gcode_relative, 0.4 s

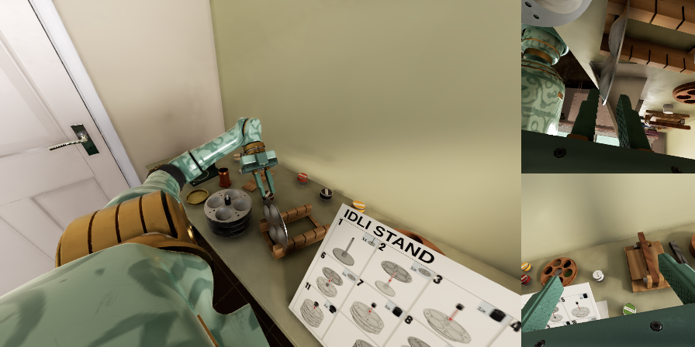R 440 -296 455, 85 18 -50, 22 -98 1, 110. L 369 420 187, -9 -70 -70, 99 -14 1, 22. Base. Head 59 34. Camera 134 75 537, 43 70 -56, 85 -52 0

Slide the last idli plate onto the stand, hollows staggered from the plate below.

T2 G91 G1 X0.4 Y0.2 Z-32.4 A-0.3 B-0.4 C0.1 S18.6
